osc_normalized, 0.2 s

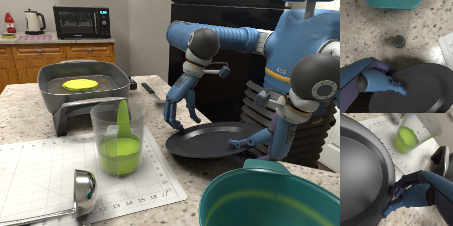R 716 259 37, -30 0 -95, 95 0 -30, 43, tips 15 13 144, 24 72 143, 6 70 142, -10 69 137. L 683 444 61, 28 -79 -55, 19 -51 84, 9, tips 15 -33 145, 23 -57 142, 6 -57 143, -11 -59 137. Camera 1023 836 371, -35 -84 -42, -93 36 4

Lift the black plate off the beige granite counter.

[-0.009, -0.047, 0.216, 0.000, 0.000, 0.000, 0.60, 0.007, 0.110, 0.006, -0.006, -0.068, -0.016, 0.000, -0.034, -0.017, 0.000, 0.000, 0.000, 0.000, 0.000, 0.000, 0.000, 0.000, 0.000, 1.00, 0.000, 0.000, 0.000, 0.000, 0.000, 0.000, 0.000, 0.000, 0.000, 0.000, 0.000, 0.000]
